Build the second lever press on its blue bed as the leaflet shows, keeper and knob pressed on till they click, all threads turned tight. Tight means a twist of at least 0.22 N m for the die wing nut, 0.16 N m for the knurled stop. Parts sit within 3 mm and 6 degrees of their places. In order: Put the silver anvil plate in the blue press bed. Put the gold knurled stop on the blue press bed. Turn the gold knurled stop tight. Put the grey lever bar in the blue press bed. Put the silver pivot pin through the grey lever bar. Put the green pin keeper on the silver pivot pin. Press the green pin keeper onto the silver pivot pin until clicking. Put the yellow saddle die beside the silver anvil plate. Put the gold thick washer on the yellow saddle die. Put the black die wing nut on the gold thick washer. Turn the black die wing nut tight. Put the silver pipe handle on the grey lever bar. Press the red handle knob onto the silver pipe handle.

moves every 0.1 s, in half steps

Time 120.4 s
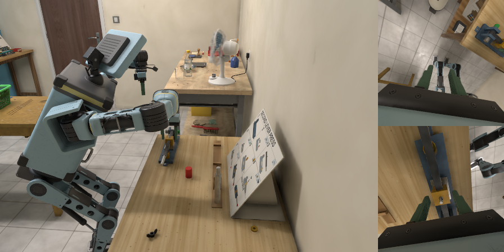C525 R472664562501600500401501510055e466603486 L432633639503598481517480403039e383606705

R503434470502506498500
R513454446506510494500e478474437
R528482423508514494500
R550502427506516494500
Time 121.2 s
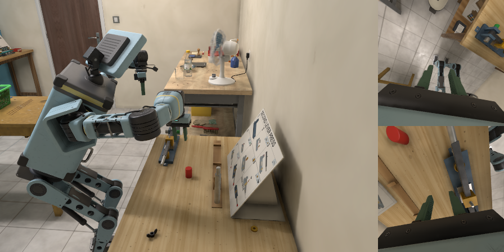C525 R488658545508599507404506526039e460601467 L432633639503598481517480403039e383606705

hold
hold
B504499495
B514498482
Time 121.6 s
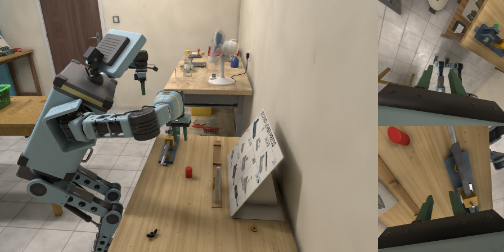C525 R488658543509599507404507526039e460601466 L433633639503598481516480403039e384606705

B527496464
B538494449
B545492440
B545492440
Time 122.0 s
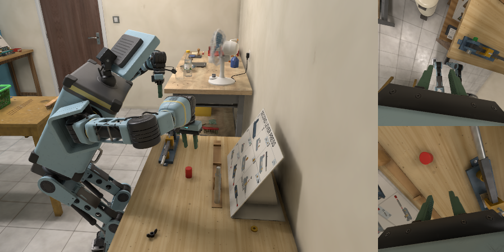C525 R502658522510599505409507541039e461601452 L463633625500598480501480402039e419606699

B539493447
B529495461
B516497479
hold
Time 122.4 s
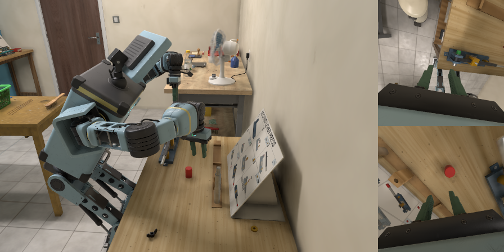C525 R509658508510599505414506550039e461601440 L480633614498598481491481402039e449606690

hold
hold
hold
hold
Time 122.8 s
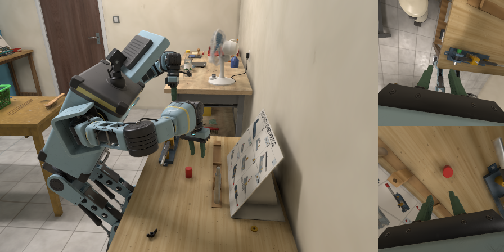C525 R508658508510599504413507550039e460601440 L479633614498598480491480402039e448606690

hold
hold
R478458499
R456418497
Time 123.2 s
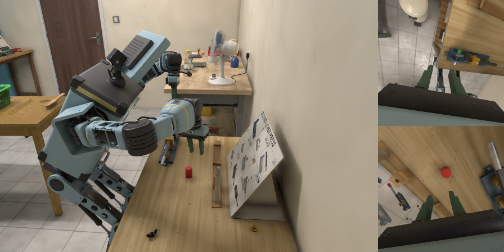C525 R506655508510599504413506550039e460600440 L479633614498598480491480402039e448606690

R448398491
R450400483
R457402471e459456479
R461406461
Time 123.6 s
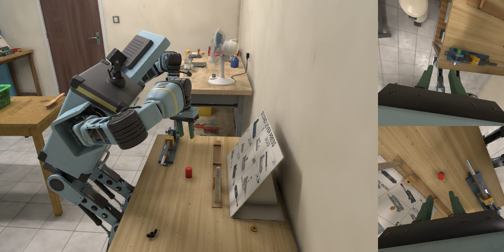C525 R494631503511599504413507550039e452591435 L479633614498598480491480402039e448606690

R469410447
R476414433
R488428416
R499444406e453500467
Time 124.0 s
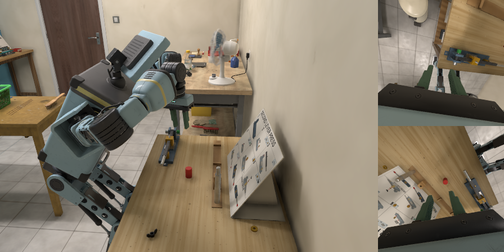C525 R490614488511599504413507550039e442587429 L479633614498598480491480402039e448606690

R513462398e461508471
R523478395e469514475
R533498395e477520479
R541514397500502500500e481524481
